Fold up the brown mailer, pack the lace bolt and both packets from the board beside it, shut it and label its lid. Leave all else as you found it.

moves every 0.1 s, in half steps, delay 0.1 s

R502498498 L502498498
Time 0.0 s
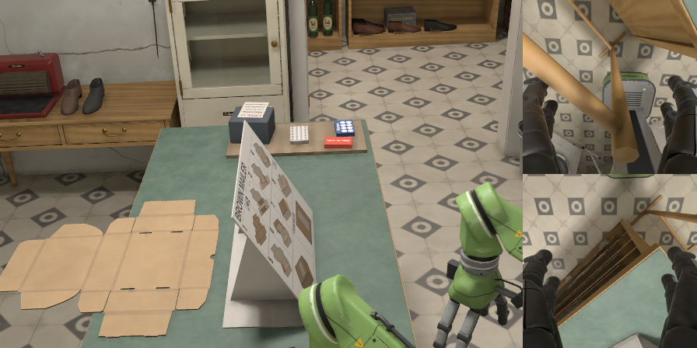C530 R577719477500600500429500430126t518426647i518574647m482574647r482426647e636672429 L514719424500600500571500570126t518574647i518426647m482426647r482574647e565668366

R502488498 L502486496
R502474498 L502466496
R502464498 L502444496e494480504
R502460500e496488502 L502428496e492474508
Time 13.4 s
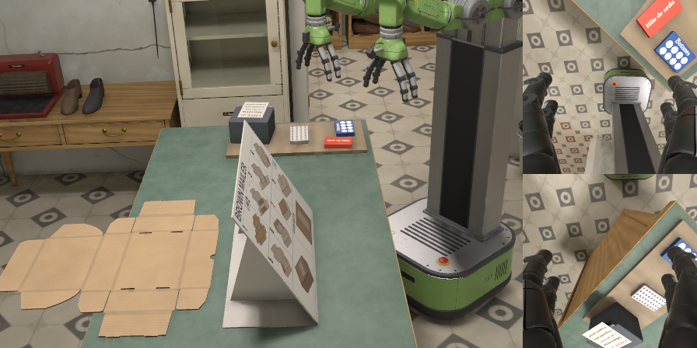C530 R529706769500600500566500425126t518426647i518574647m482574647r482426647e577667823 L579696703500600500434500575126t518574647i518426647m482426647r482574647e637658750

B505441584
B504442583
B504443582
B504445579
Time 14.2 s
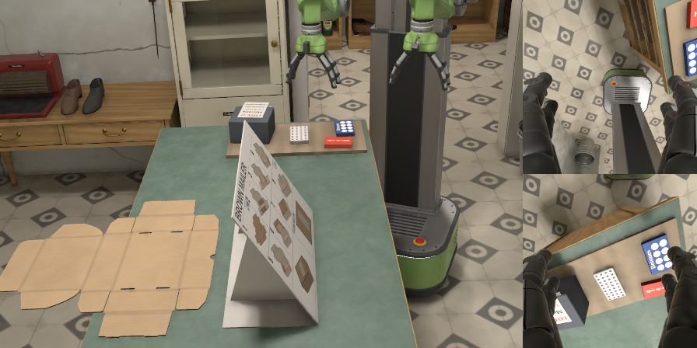C530 R525706749500600500593500465126t518426647i518574647m482574647r482426647e543667819 L601696714500600500407500536126t518574647i518426647m482426647r482574647e630658782

B502457561
B502460557
B502464552
B502468546
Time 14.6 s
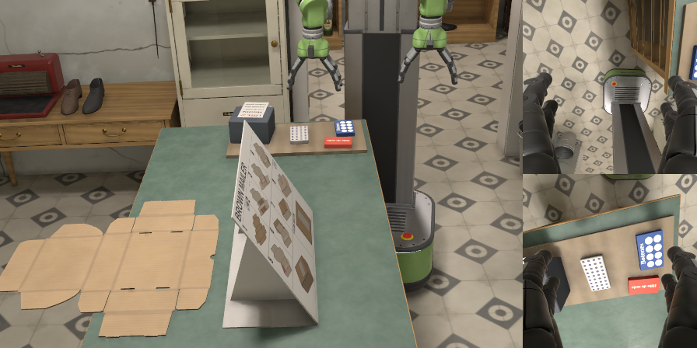C530 R527706741500600500598500482126t518426647i518574647m482574647r482426647e531667813 L607696720500600500402500518126t518574647i518426647m482426647r482574647e624658792

B501472540
B500476534
B500481527
B500486521
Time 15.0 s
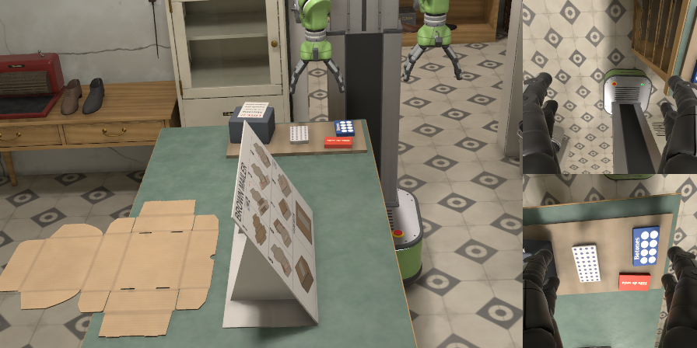C530 R528707736500600500600500494126t518426647i518574647m482574647r482426647e525667809 L610696725500600500400500506126t518574647i518426647m482426647r482574647e619658798

B500490514
B500495507
B500497502
B500494500
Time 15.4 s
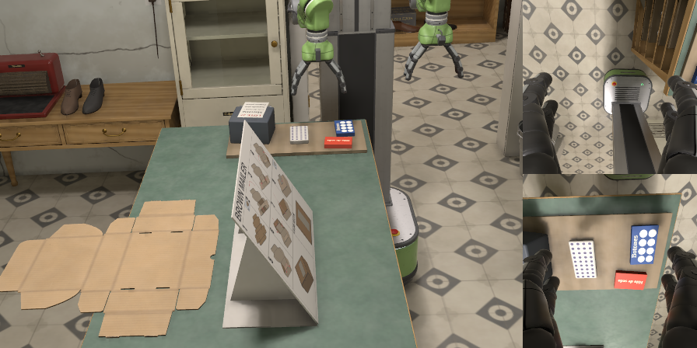C530 R529706735500600500600500497126t518426647i518574647m482574647r482426647e523667808 L611696726500600500400500503126t518574647i518426647m482426647r482574647e618658799

B500488500
B500482500
B500476499
B500470499
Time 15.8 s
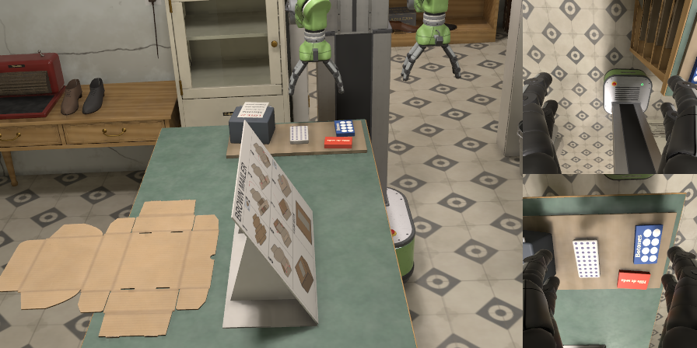C530 R524706735500600500600500497126t518426647i518574647m482574647r482426647e516667808 L607697726500600500400500503126t518574647i518426647m482426647r482574647e610658800

B500464500
B500460500
B500455500
B500451500
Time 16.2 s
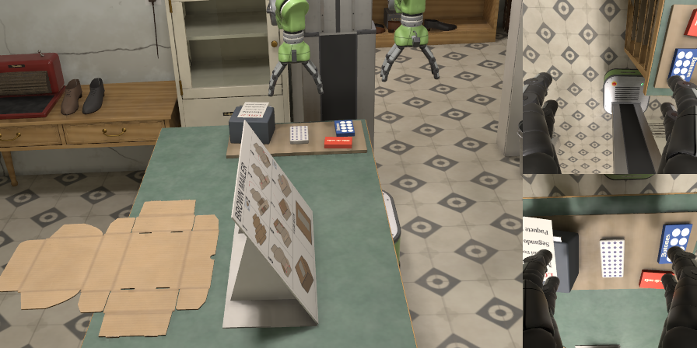C530 R507706735500600500600500497126t518426647i518574647m482574647r482426647e499667809 L590696727500600500400500503126t518574647i518426647m482426647r482574647e593658800

B500446500
B500443500
B500440500
B500438500
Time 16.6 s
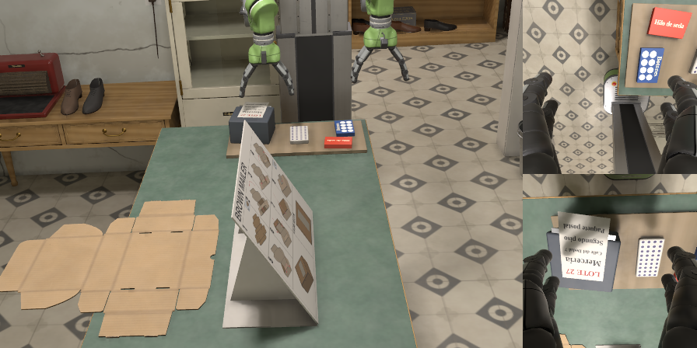C530 R483706736500600500600500497126t518426647i518574647m482574647r482426647e474667809 L566696727500600500400500503126t518574647i518426647m482426647r482574647e568658801

B500436500
B500434500
B500433500
B500433500
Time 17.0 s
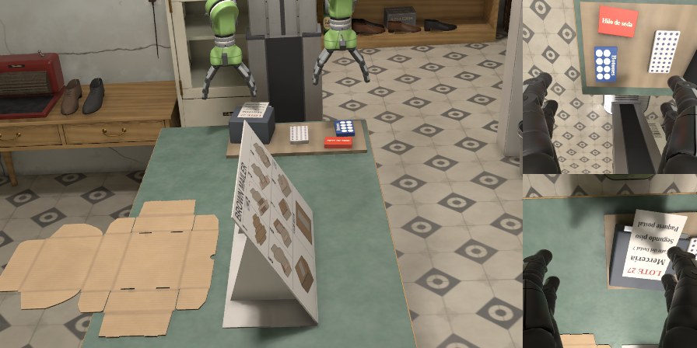C530 R455706737500600500600500497126t518426647i518574647m482574647r482426647e446667810 L537696728500600500400500503126t518574647i518426647m482426647r482574647e540658802

B500433500
B500435500
B500436500
B500437500
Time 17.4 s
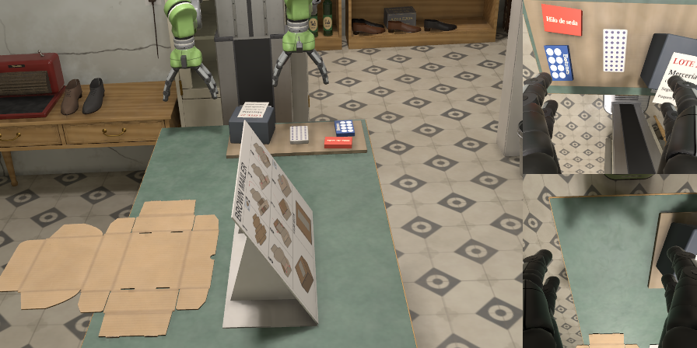C530 R425706737500600500600500497126t518426647i518574647m482574647r482426647e417667811 L508696729500600500400500503126t518574647i518426647m482426647r482574647e511658802

B500440500
B500443500
B500446500
B500450500
